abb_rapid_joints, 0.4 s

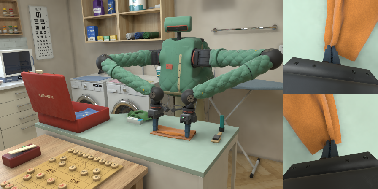R joints 94 10 -110 97 83 -70 -3, 718 168 822, 14 0 -99, 99 2 14, 3. L joints 102 62 -120 114 79 -65 -35, 712 372 823, 14 0 -99, -99 -3 -14, 3. Torso joints 624. Base. Camera 1869 917 1375, -79 -57 -24, -58 82 -5
T_ROB_R: MoveAbsJ [93.9,10.2,-109.5,96.9,82.8,-70.2,-2.6], vmax, fine, tool0;
T_ROB_R: g_MoveTo 3.3;
T_ROB_L: MoveAbsJ [101.5,62.2,-120.1,113.7,79.2,-64.8,-34.8], vmax, fine, tool0;
T_ROB_L: g_MoveTo 3.4;
Set_torso [624.5];
Set_base [0.0,0.0,0.0];

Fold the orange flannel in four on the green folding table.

T_ROB_R: MoveAbsJ [94.1,10.4,-109.4,97.5,82.7,-70.3,-2.3], vmax, fine, tool0;
T_ROB_R: g_MoveTo 1.6;
T_ROB_L: MoveAbsJ [101.7,62.5,-120.0,114.0,79.4,-65.0,-35.1], vmax, fine, tool0;
T_ROB_L: g_MoveTo 0.0;
Set_base [-0.1,0.2,0.0];
